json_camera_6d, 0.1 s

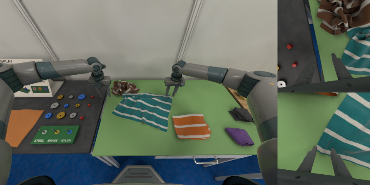R 251 19 825, 0 66 75, -100 1 -1, 45. L -245 20 757, 0 66 75, 100 2 -1, 51. Base. Head 0 48. Camera 1469, 0 -67 -75
{"right": {"position": [0.251, 0.019, 0.825], "rotation": [0.011, 0.747, -0.665, -1.000, 0.009, -0.007], "gripper": 0.045}, "left": {"position": [-0.245, 0.020, 0.757], "rotation": [0.024, -0.750, 0.661, 1.000, 0.020, -0.014], "gripper": 0.051}, "base": [0.000, 0.000, 0.000], "head": [0.001, 0.838]}

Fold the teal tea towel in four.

{"right": {"position": [0.250, 0.010, 0.806], "rotation": [0.010, 0.747, -0.665, -1.000, 0.008, -0.006], "gripper": 0.050}, "left": {"position": [-0.234, 0.033, 0.747], "rotation": [0.095, -0.747, 0.659, 0.995, 0.072, -0.062], "gripper": 0.051}, "base": [0.000, 0.000, 0.000], "head": [0.001, 0.838]}
